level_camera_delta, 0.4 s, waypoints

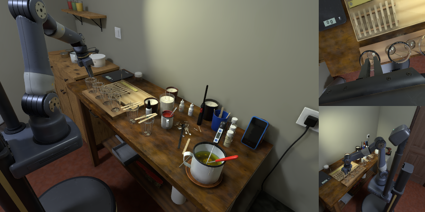R -417 469 1074, 14 98 14, 70 0 -71, 12. Base. Camera 618, 2 54 84, 100 -4 0

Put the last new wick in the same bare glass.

R528464536500500500500 B500500500
